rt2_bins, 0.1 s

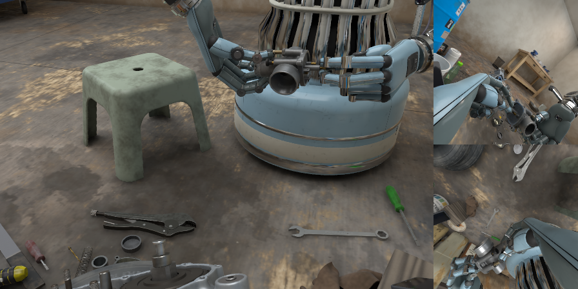R 405 -84 359, -12 99 1, -18 -1 -98, 27, tips 17 71 126, 25 116 126, 6 114 126, -11 107 122, -28 110 106. L 418 26 369, -9 -98 -16, -100 9 1, 0, tips 16 -80 125, 26 -91 127, 7 -96 127, -9 -62 69, -21 -61 59. Camera 1048 30 581, -82 -26 -52, -30 95 0

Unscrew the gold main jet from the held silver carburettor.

0 128 128 128 128 128 128 227 128 128 128 128 128 128 128 128 128 128 128 128 128 128 128 128 128 128 133 169 135 255 128 128 128 128 128 128 128 128 128 128 128 127 128 128 127
